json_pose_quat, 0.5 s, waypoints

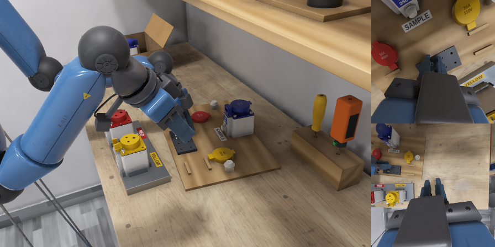R 439 -279 257, 53 8 -85, 14 -99 0, 15. L 560 23 41, 22 -23 -95, -70 -71 1, 17. Base. Camera 264 -786 614, 28 79 -54, 92 -38 -7
{"right": {"position": [0.439, -0.279, 0.257], "rotation": [0.020, -0.959, -0.068, -0.276], "gripper": 0.015}, "left": {"position": [0.560, 0.023, 0.041], "rotation": [0.063, 0.913, -0.375, 0.146], "gripper": 0.017}, "base": [0.000, 0.000, 0.000]}

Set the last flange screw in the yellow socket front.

{"left": {"position": [0.561, 0.023, 0.040], "rotation": [0.062, 0.913, -0.377, 0.146], "gripper": 0.007}}
